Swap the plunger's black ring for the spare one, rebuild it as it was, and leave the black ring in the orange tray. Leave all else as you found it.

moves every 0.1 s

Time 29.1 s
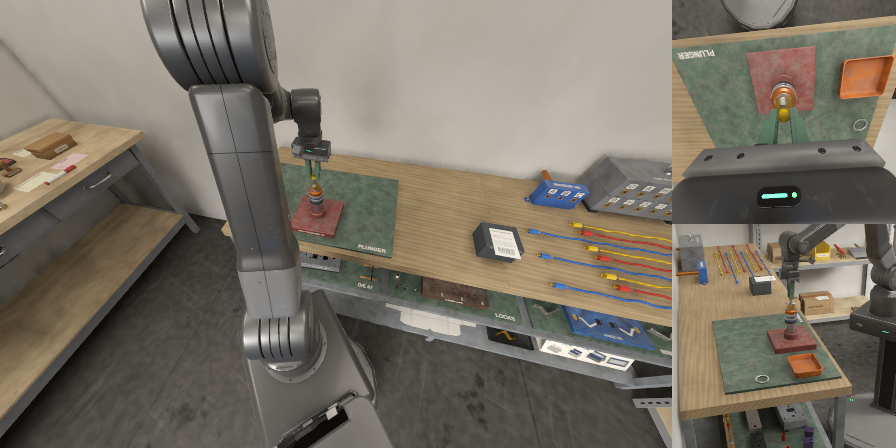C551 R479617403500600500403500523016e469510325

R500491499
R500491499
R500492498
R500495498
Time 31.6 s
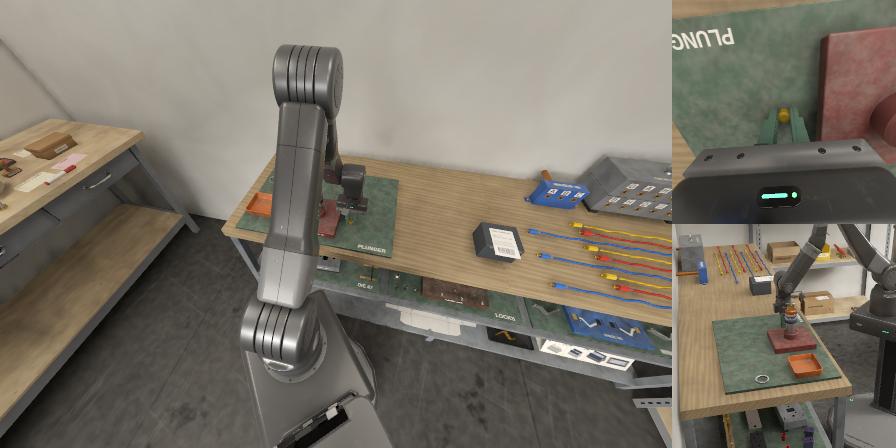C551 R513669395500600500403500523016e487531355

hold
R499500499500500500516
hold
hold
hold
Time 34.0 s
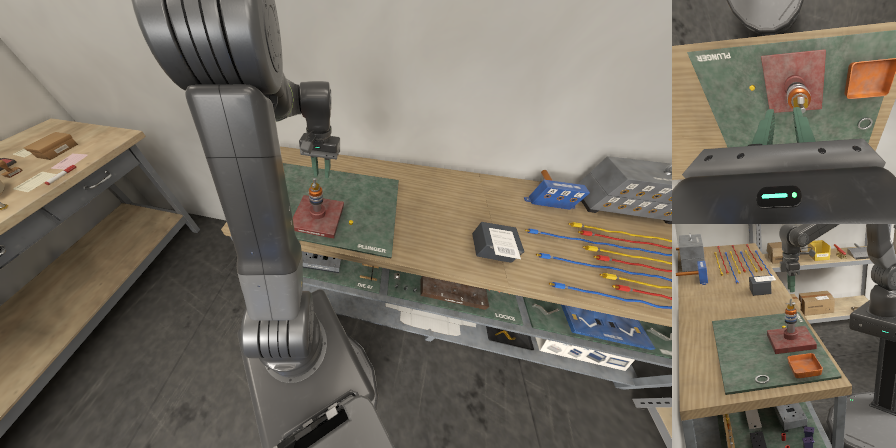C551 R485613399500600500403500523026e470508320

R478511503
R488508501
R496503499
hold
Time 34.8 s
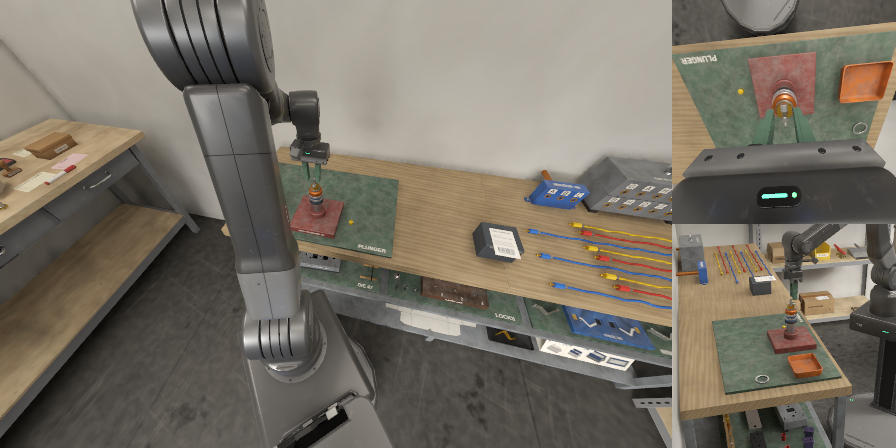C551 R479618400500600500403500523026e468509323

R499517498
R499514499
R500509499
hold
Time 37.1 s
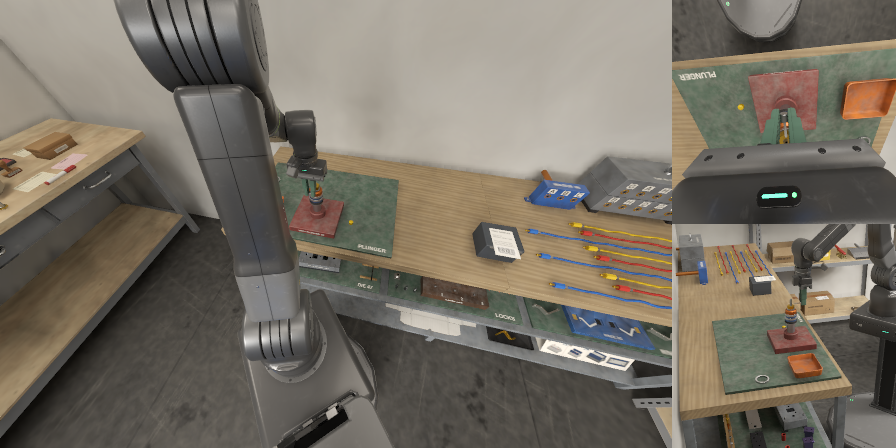C551 R476626390500600500403500523011e468508320

R509497503
R520496507
R531501510
R537509513
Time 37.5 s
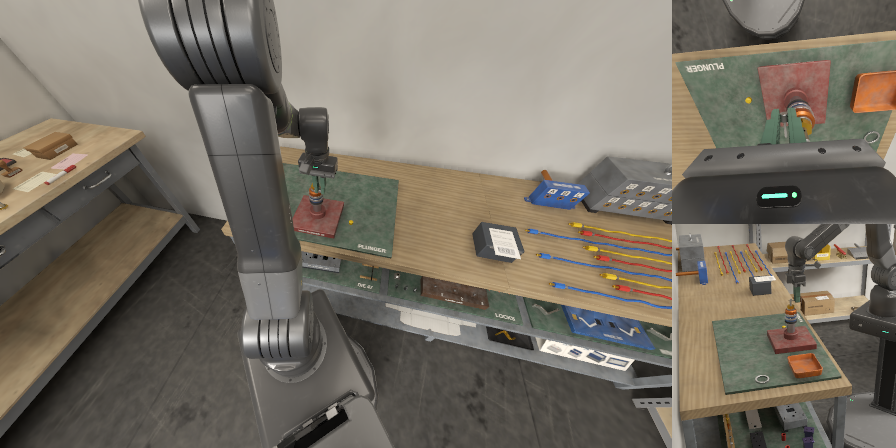C551 R487626394500600500403500523011e470509323

R536522513
R533532512
R531536510
R530535510
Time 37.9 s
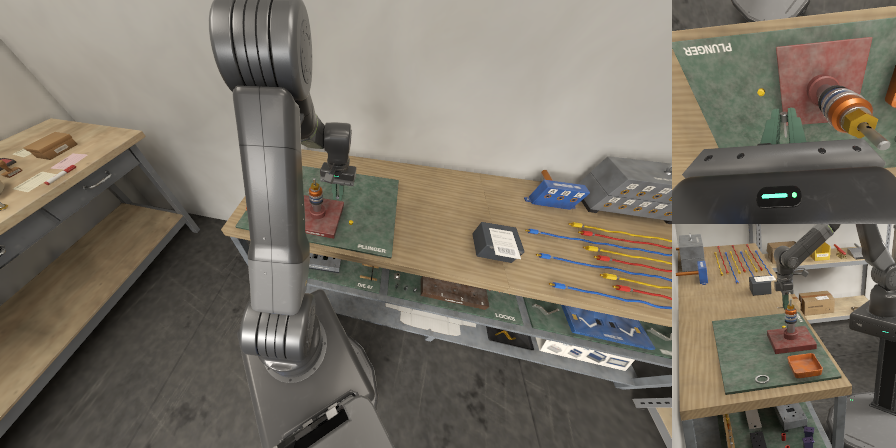C551 R501640399500600499403500523011e477516336

R529535510
R529536510
R525538509
R520540506
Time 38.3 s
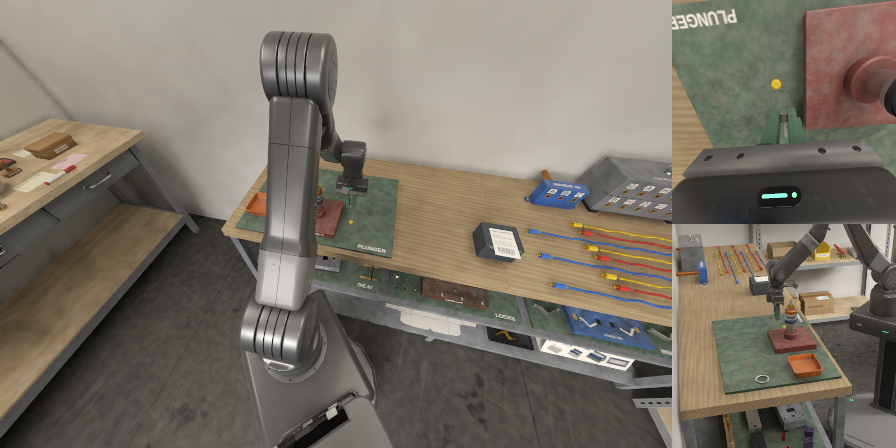C551 R513657404500600499403500523011e485526350

R511536503
R503530500
R499519499
R499510499
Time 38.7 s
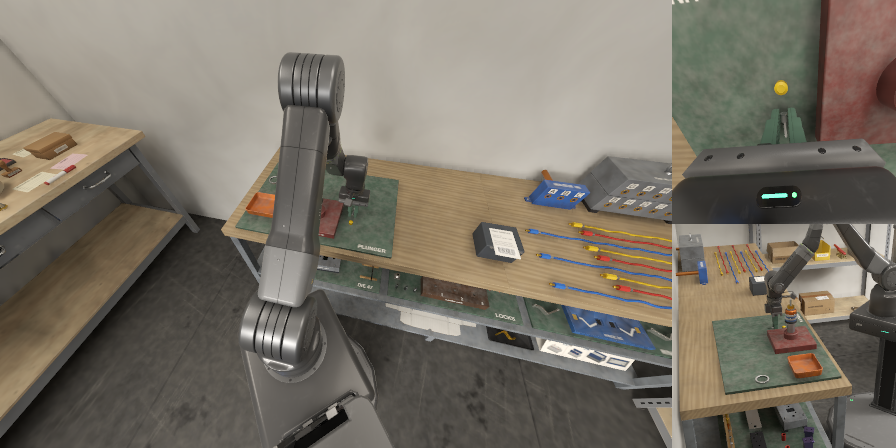C551 R515669405500600499403500523011e488534358

R500503499
hold
hold
R500500499500500500515
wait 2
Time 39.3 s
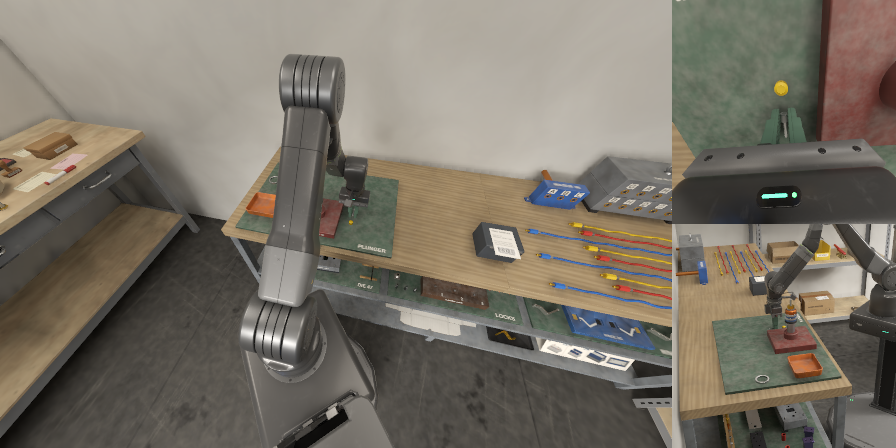C551 R515669405500600499403500523014e488535359

hold
hold
hold
hold
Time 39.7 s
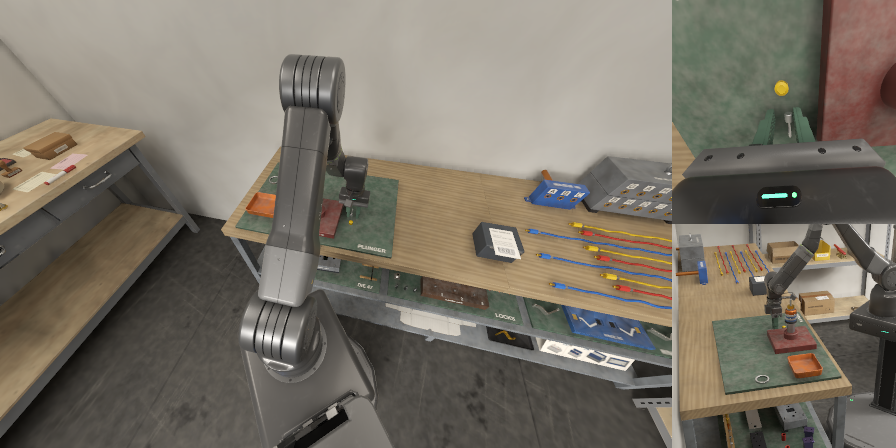C551 R515670405500600499403500523026e488535359

hold
hold
R498488498501500500516
R497476498
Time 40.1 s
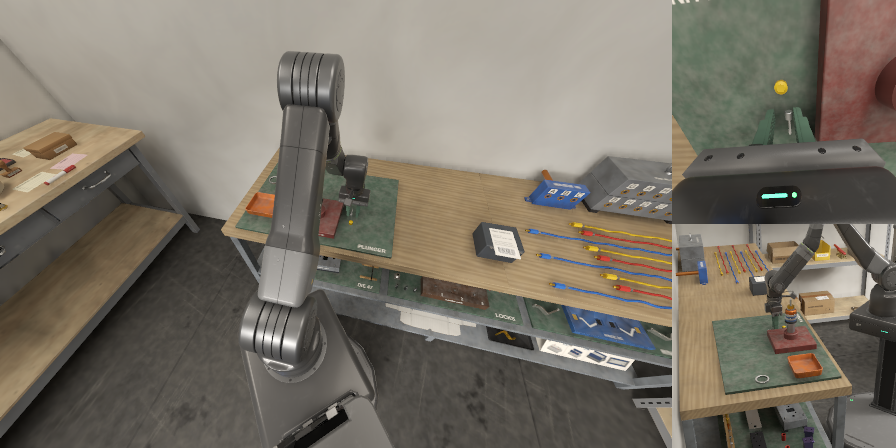C551 R515666404500600500403500523026e488534358

R491463498
R485456498
R481452498
R479453498
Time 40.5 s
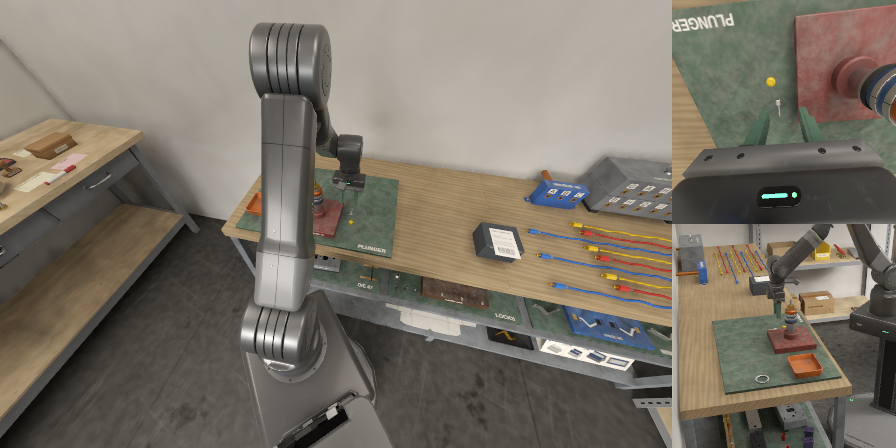C551 R508647404500600500403500523042e483523347

R478453498
R478454498
R479454498
R478454498
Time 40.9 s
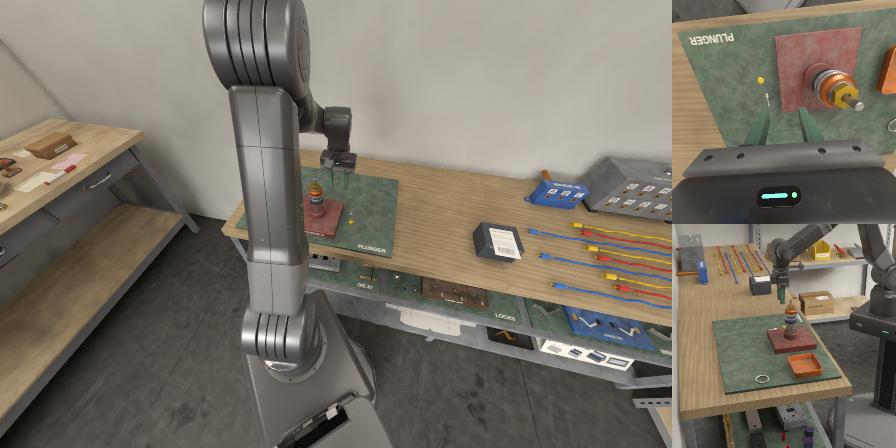C551 R499627404500600500403500523042e477514334

R477455498
R476459497
R472476497
R468495498
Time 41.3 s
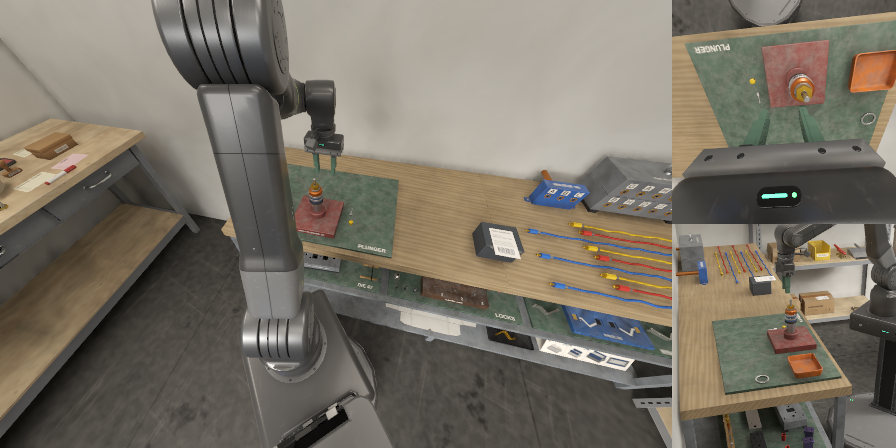C551 R489613404500600501403500523042e472509324

R471507498
R478511498
R488508499
hold
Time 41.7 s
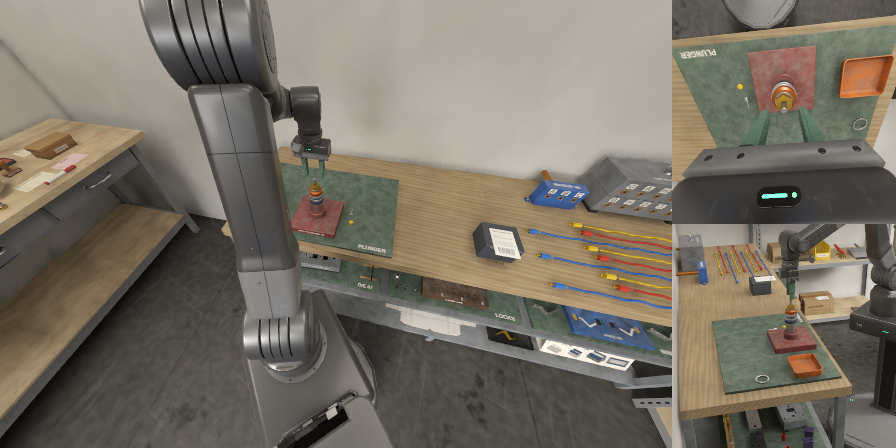C551 R480617403500600500403500523042e469510324

hold
R500499498
hold
hold
R499507499
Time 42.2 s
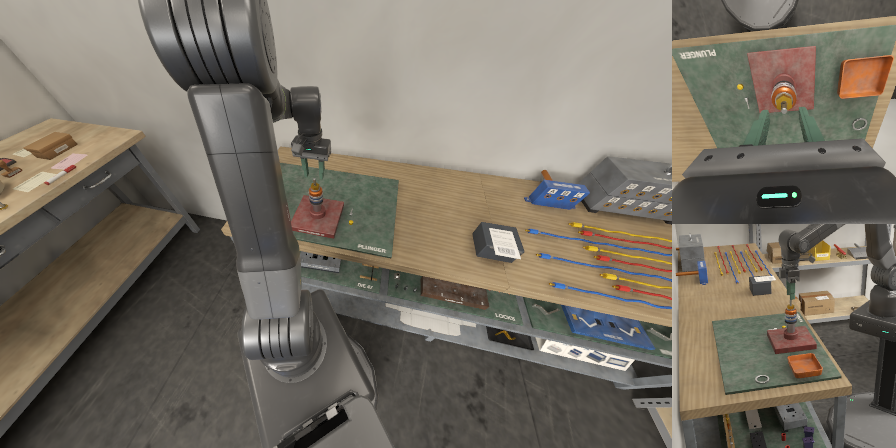C551 R479617403500600500403500523042e469510324

R499515499500499500500
R500522499
R500524499
R500519499
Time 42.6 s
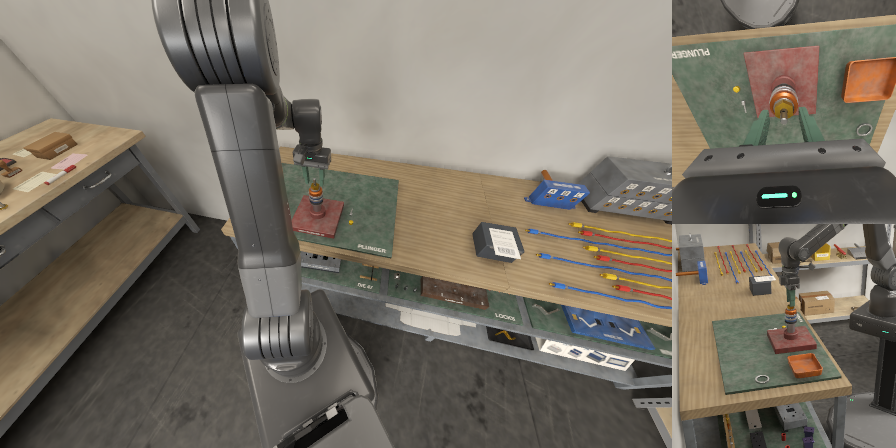C551 R479626403500600500402500522042e468512329

R500511499
R500504499
hold
hold
R499499499500500500471
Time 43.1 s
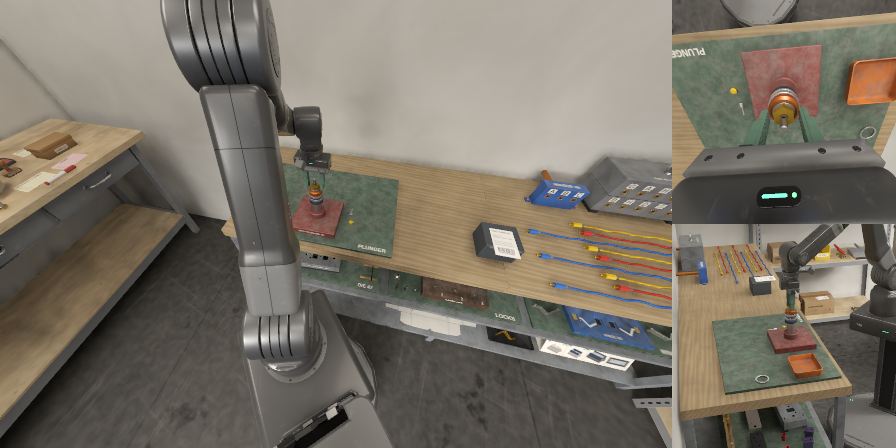C551 R479629403500600500402500522042e468513331

hold
hold
hold
hold
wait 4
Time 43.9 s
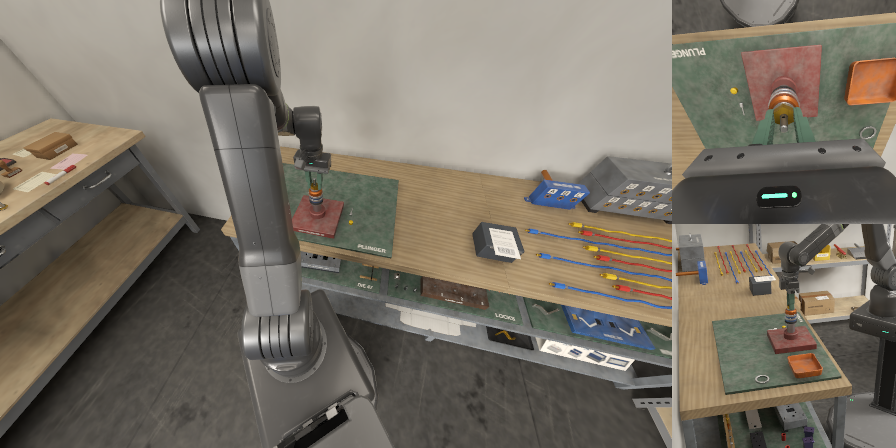C551 R479629403500600500402500522026e468513331

R499499499500477500500
R499499499500453500500
R499499499500445500500
R500499499500445500500
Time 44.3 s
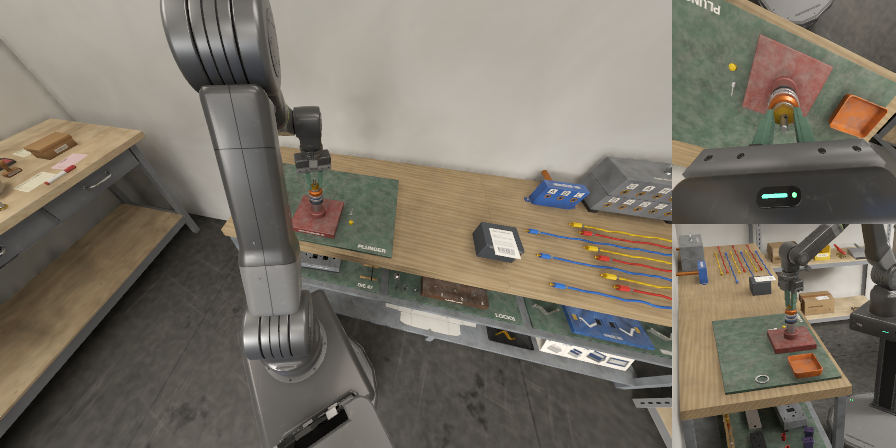C551 R479629403500600500403500477026e468513331

R500499499500446500500
R500499499500446500500
R500499499500445500500
R500499499500445500500
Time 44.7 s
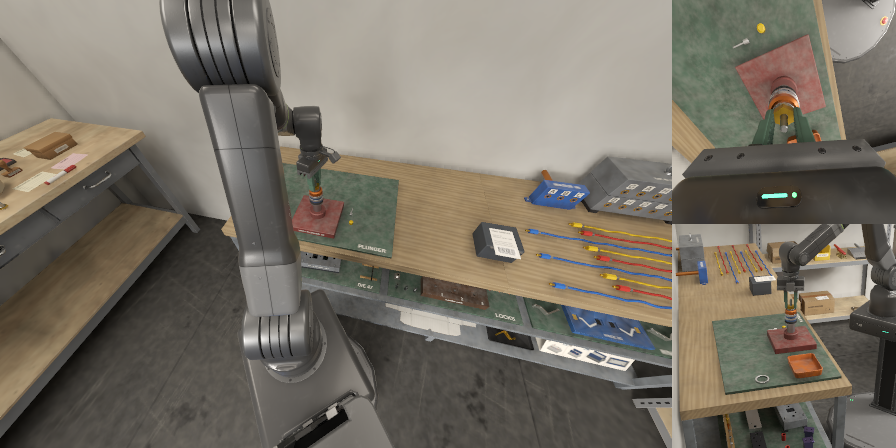C551 R479629403500600500461500408026e468513331

R500499499500445500500
R500499499500445500500
R500499499500445500500
R500499500500445500500
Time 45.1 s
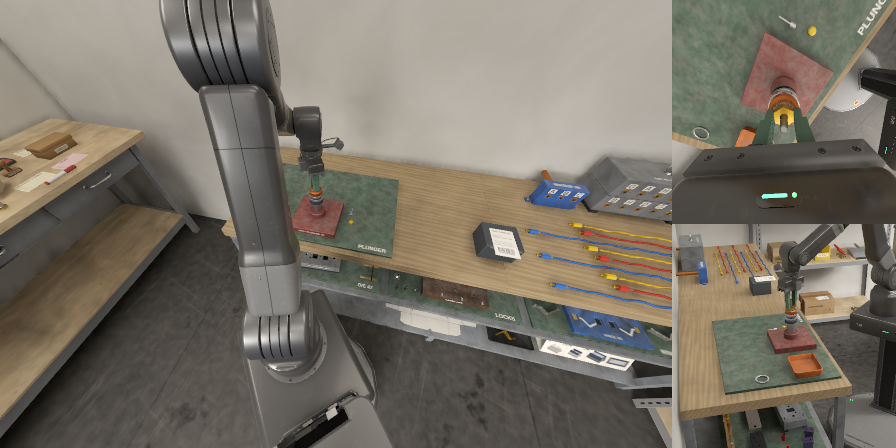C551 R479629403500600500542500409026e468513331

R500499500500445500500
R500499500500449500512
R500499500500469500500
R500499500500489500500
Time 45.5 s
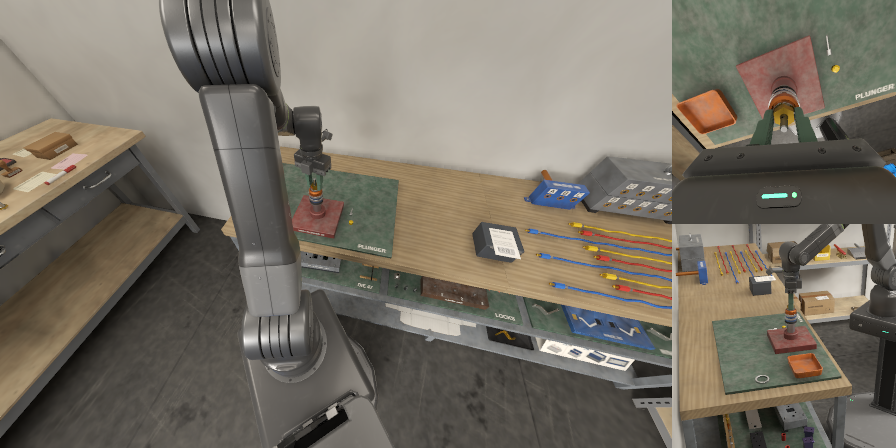C551 R479629403500600500590500456038e468513331

hold
R500500499500504500500
R500500499500523500500
R499499499500543500500
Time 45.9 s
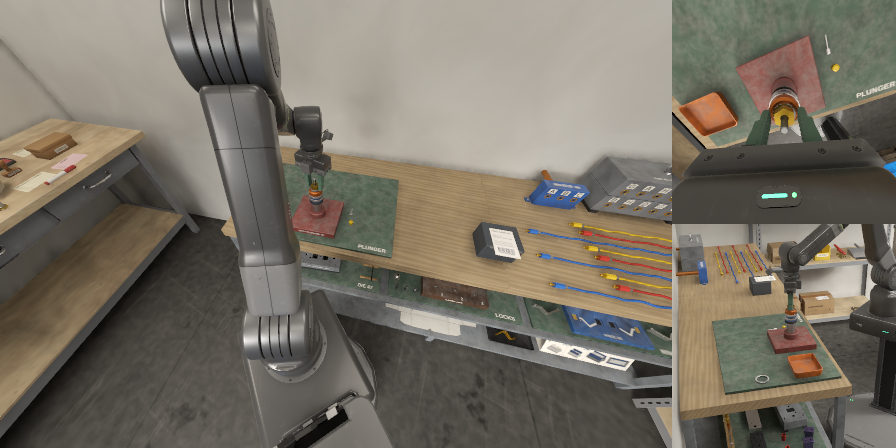C551 R479629403500600500587500451038e468513331

R499499498500551500500
R500499498500552500500
R500499499500553500500
R500499499500553500500
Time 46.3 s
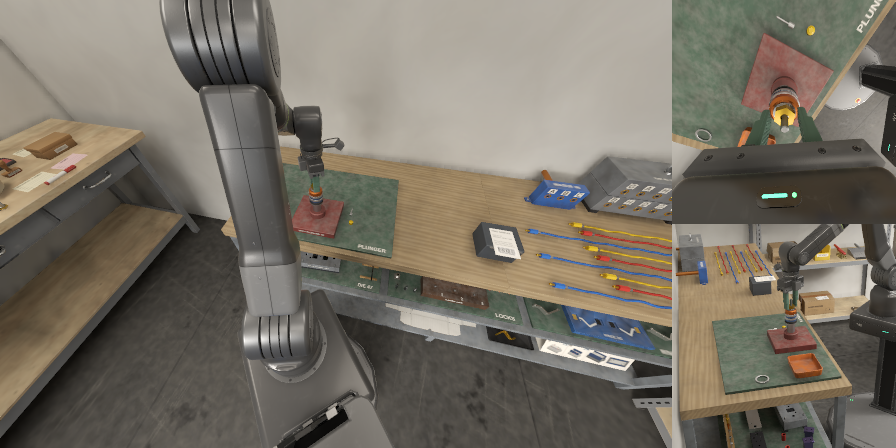C551 R479629403500600500519500402038e468513331

R500500499500553500500
R500499499500553500500
R500499499500553500500
R499499498500553500500
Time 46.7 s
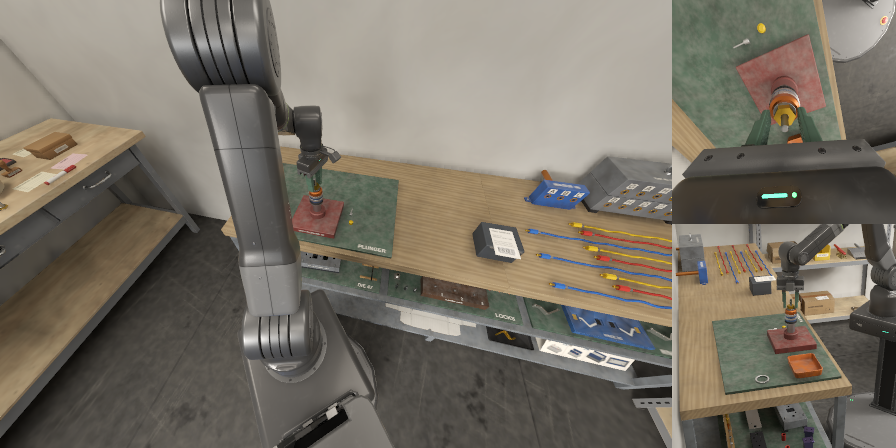C551 R479629403500600500442500418038e468513331

R499500498500553500500
R500499499500552500500
R500499499500552500500
R500499499500553500500
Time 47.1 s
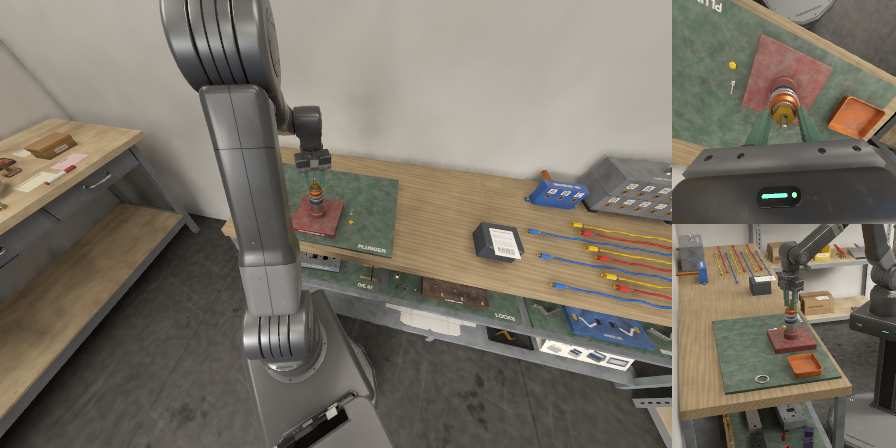C551 R479629403500600500401500484038e468513331

R500500499500553500500
R500500499500553500500
R500499499500553500500
R499499498500553500500
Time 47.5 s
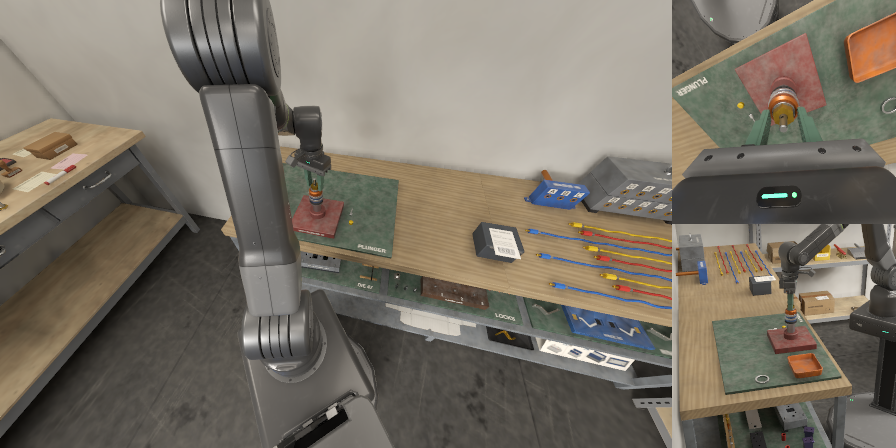C551 R479629403500600500415500552038e468513331

R499499498500553500500
R500499499500553500500
R500499499500553500500
R500500499500553500500
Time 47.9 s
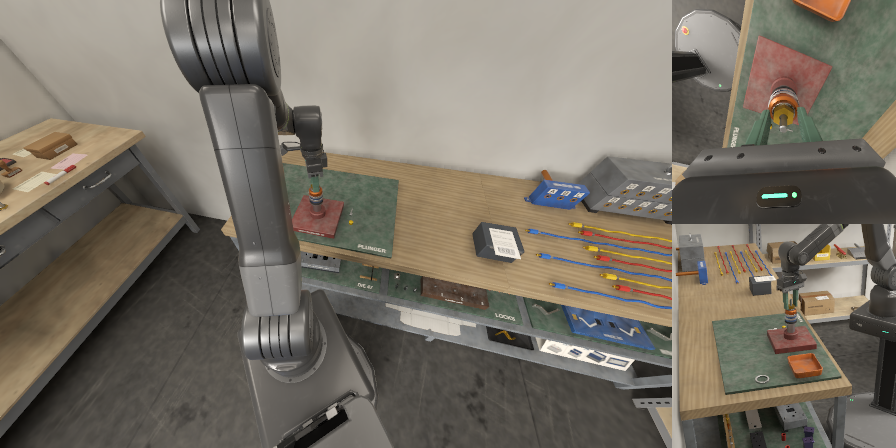C551 R479629403500600499489501599038e468513331

R500499499500552500500
R500499499500552500500
R499499499501553500500
R499499499501549499500
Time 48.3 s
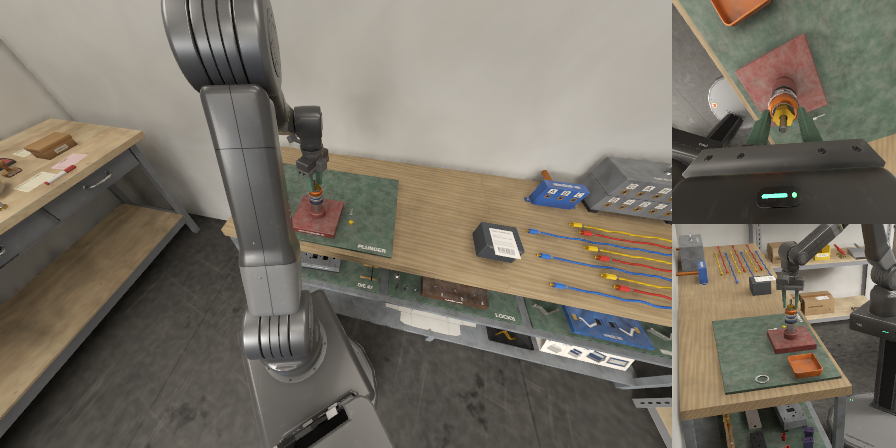C551 R479629403499600500564500577038e468513331

R500499498500530500500
R500500498500511500500
hold
R499499499500500500475
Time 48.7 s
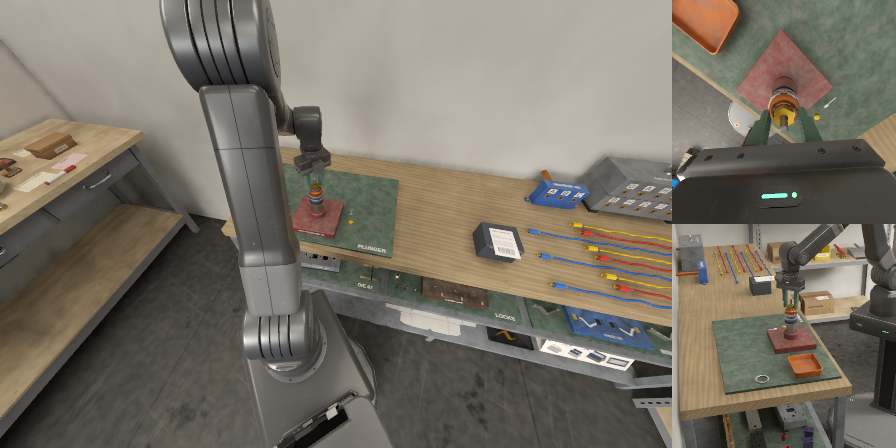C551 R479629403500600500582500557038e468513331

hold
hold
hold
hold
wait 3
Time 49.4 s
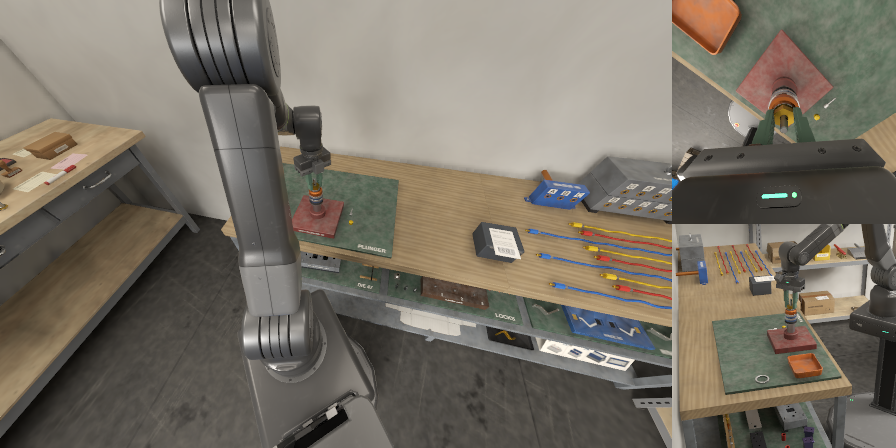C551 R479629403500600500582500557026e468513331

R500499499500477500500
R500499499500453500500
R500499499500446500500
R500499499500446500500
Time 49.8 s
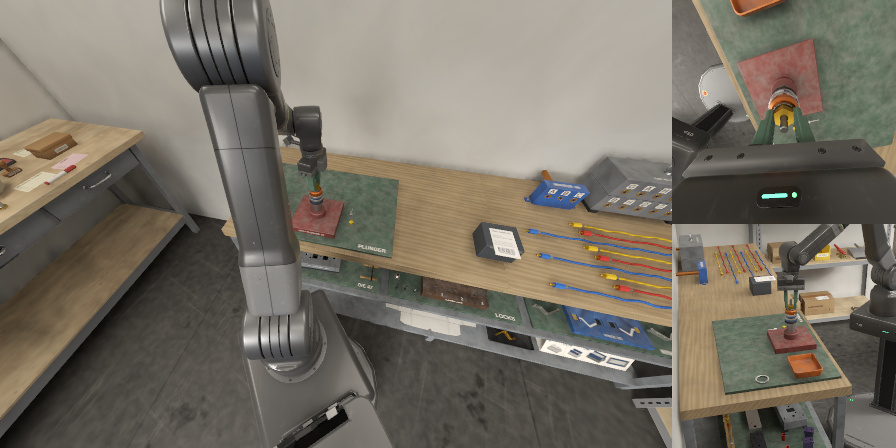C551 R479629403500600500540500591026e468513331

R500499499500445500500
R500499499500445500500
R500499499500445500500
R500499500500445500500
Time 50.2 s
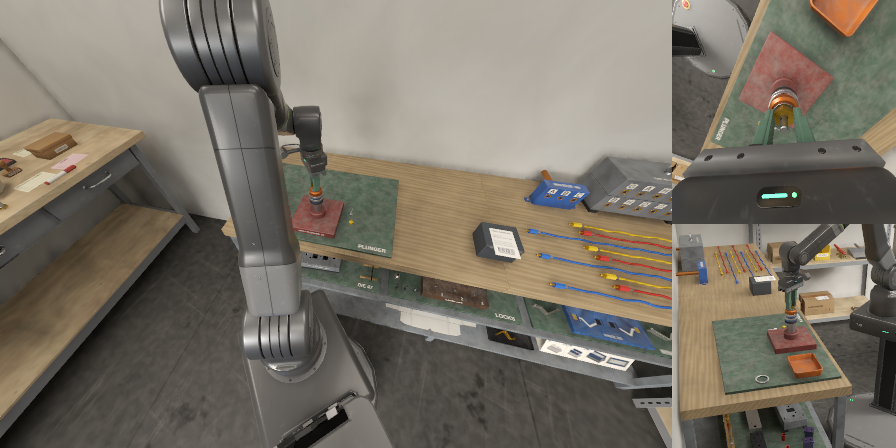C551 R479629403500600500459500591026e468513331

R500499500500445500500
R500499500500445500500
R500499500500445500500
R500499500500445500500
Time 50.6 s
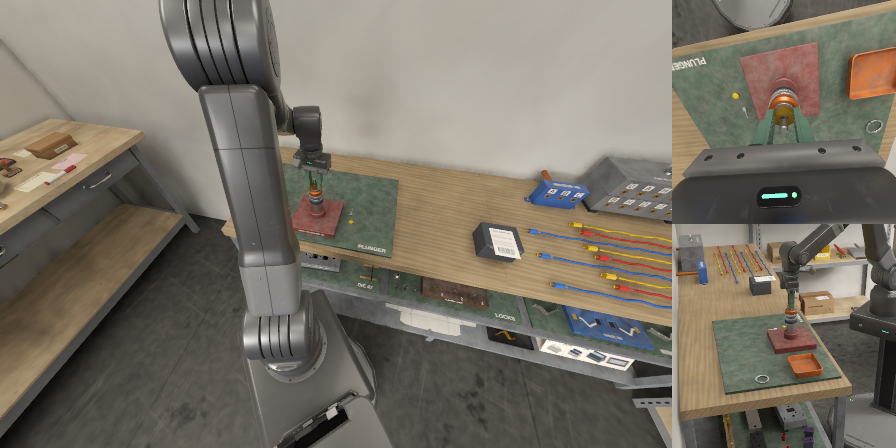C551 R479629403500600500405500531026e468513331

R500499500500445500500
R500499500500445500500
R499499500500446500500
R499499500500446500500
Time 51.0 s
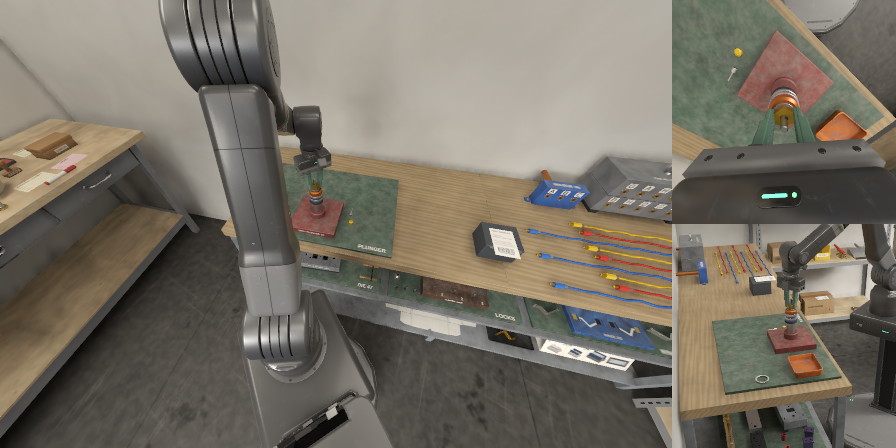C551 R479628403500600500419500442026e468513331

R499499500500445500500
R499499500500445500500
R499499500500445500500
R499499500500445500500
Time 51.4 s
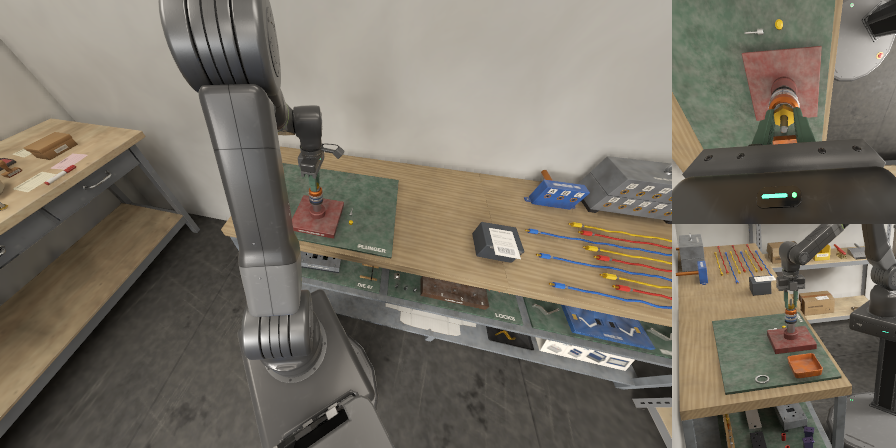C551 R479628403500600500489500401026e468513331

R499499500500445500500
R498499499500445500500
R498499499500445500500
R498499499500445500500
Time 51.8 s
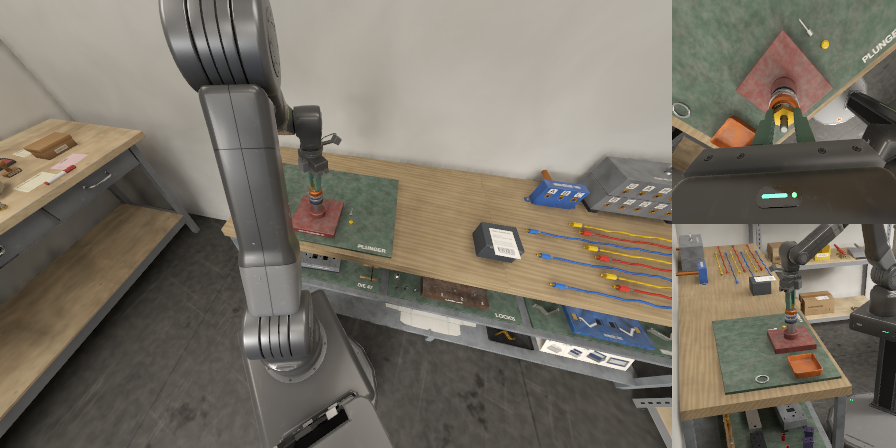C551 R479628403500600500566500425026e468513331

R499499499500445500500
R499499499500449500512
R499499499500469500500
R499500498500489500500
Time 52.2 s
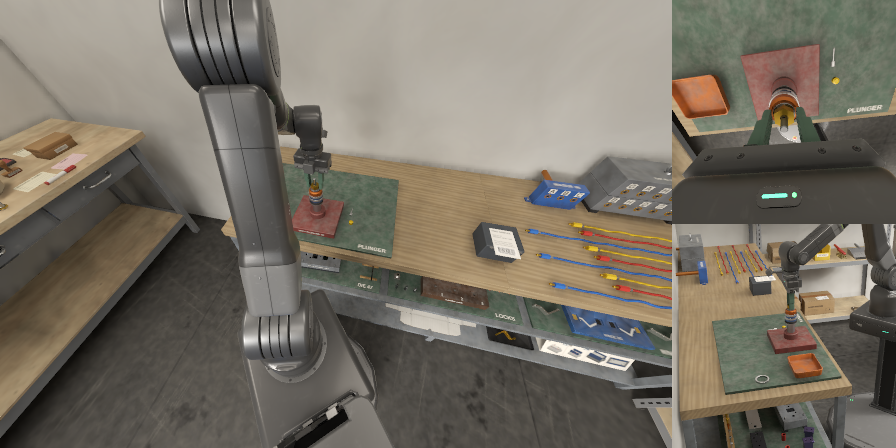C551 R479628403500600500596500473034e468513331

hold
R500499499500504500500
R500499499500523500500
R500499499500543500500
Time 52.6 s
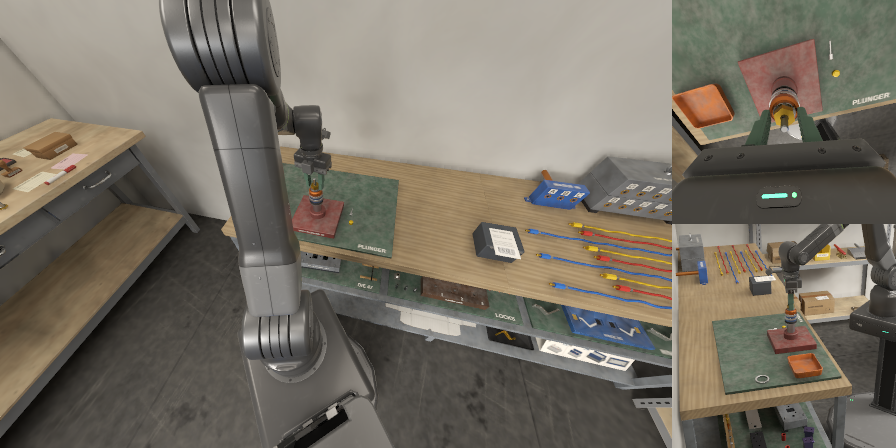C551 R479628403500600500592500461038e468513331

R500499499500551500500
R500499499500552500500
R499500499500553500500
R499500499500553500500
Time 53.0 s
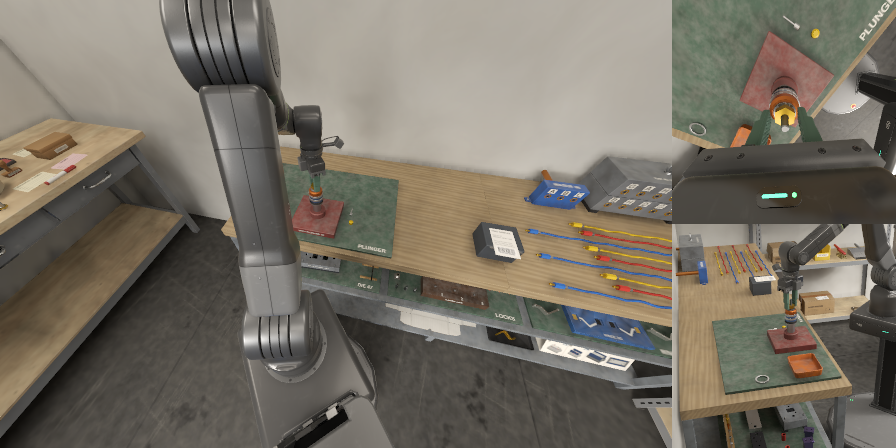C551 R479628403500600500528500404038e468513331

R500499498500553500500
R500499498500553500500
R500499499500553500500
R500499499500553500500
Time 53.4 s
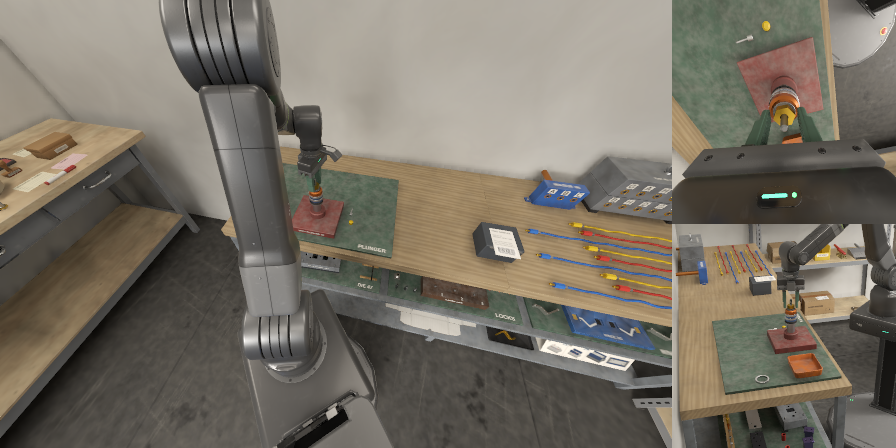C551 R479628403500600500450500414038e468513331

R500499499500553500500
R500499499500553500500
R499500499500553500500
R499500498500552500500
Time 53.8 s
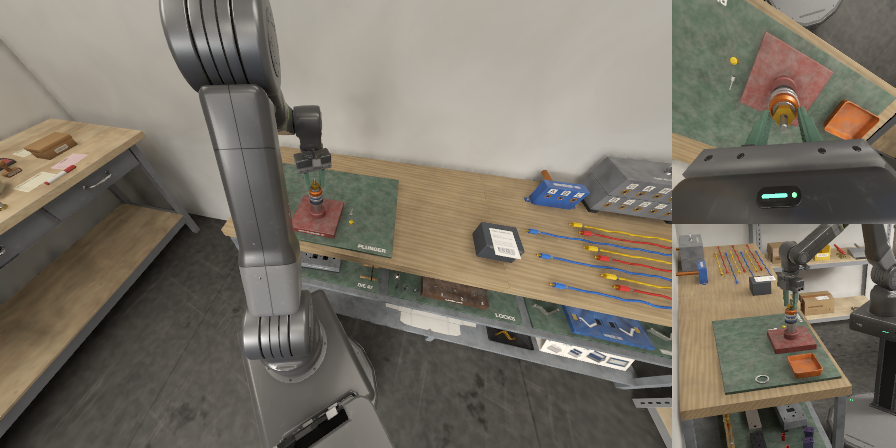C551 R479628403500600500403500476038e468513331

R500499498500552500500
R500499499500553500500
R500499499500553500500
R500499499500553500500
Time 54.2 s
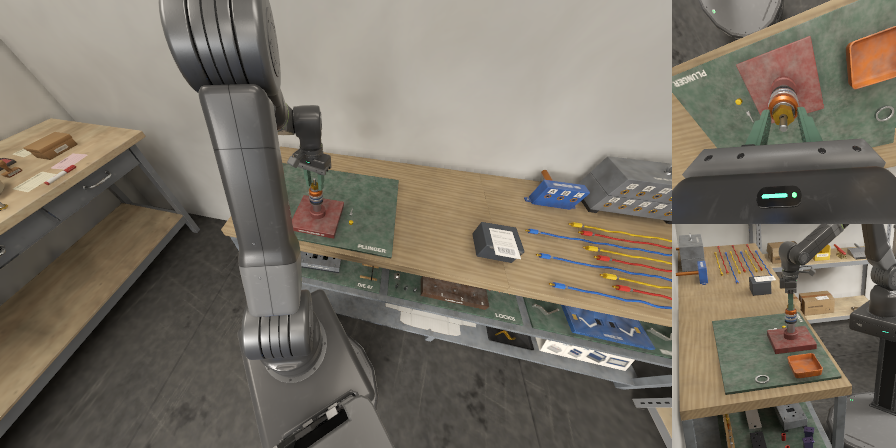C551 R479628403500600500411500545038e468513331

R500499499500553500500
R500500499500553500500
R500500499500553500500
R499499499500553500500
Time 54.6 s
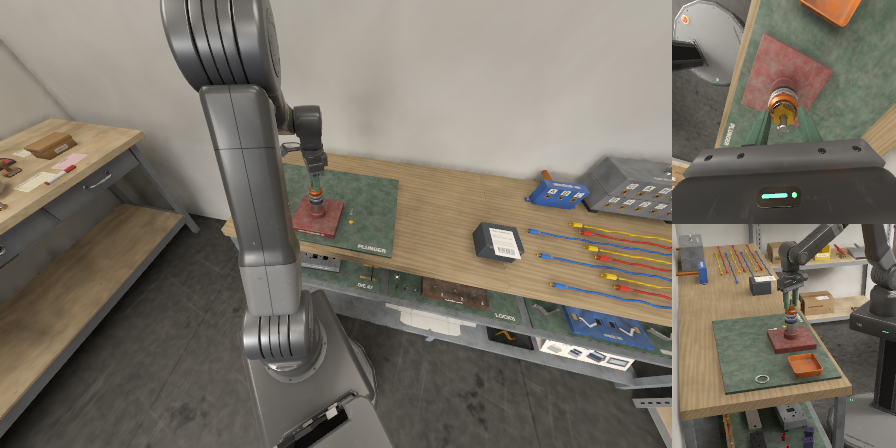C551 R479628403500600499480501598038e468513331

R499499499500553500500
R500499499501552500500
R500499499501552500500
R500499498500549500500
